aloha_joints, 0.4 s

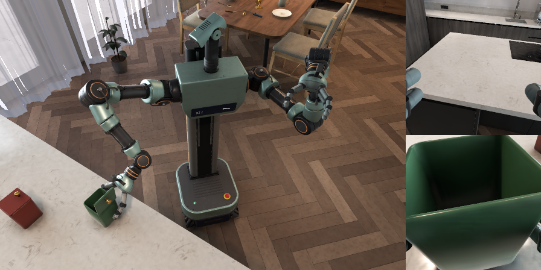R joints -34 124 126 -148 77 47, 486 -539 57, 48 -73 -49, -84 -55 -1, 113, tips 0 -66 146, 12 64 147, -12 64 147. L joints 76 24 114 -119 106 -76, 533 194 476, 79 -56 -26, -57 -82 1, 109, tips 0 64 146, 12 -62 147, -12 -62 147. Torso joints 647. Camera 1119 -283 1073, -67 15 -73, 22 97 0
[1.325, 0.414, 1.996, -2.075, 1.842, -1.332, 0.86, 0.000, 0.064, 0.146, 0.012, -0.062, 0.147, -0.012, -0.062, 0.147, -0.590, 2.171, 2.206, -2.576, 1.340, 0.820, 0.90, 0.000, -0.066, 0.146, 0.012, 0.064, 0.147, -0.012, 0.064, 0.147, 0.647]

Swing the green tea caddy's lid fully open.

[1.323, 0.418, 1.996, -2.072, 1.840, -1.332, 0.87, 0.000, 0.064, 0.146, 0.012, -0.062, 0.147, -0.012, -0.062, 0.147, -0.358, 2.143, 2.389, -2.413, 1.421, 0.707, 0.91, 0.000, -0.066, 0.146, 0.012, 0.065, 0.146, -0.012, 0.065, 0.146, 0.647]
